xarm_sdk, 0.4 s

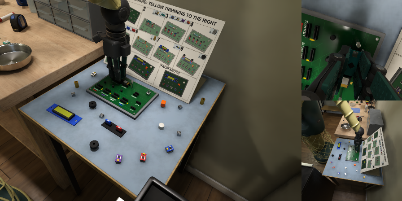R 780 -67 51, -1 0 -100, 95 31 -1, 17. Base. Camera 474 -585 494, 50 52 -70, 77 -63 9
arm.set_servo_cartesian([780.3, -67.2, 51.0, -179.4, -0.1, 107.8])
arm.set_gripper_position(132)
base.move(0.0, 0.0, 0.0)

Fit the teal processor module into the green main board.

arm.set_servo_cartesian([780.4, -68.0, 49.2, -179.4, -0.1, 107.8])
arm.set_gripper_position(58)
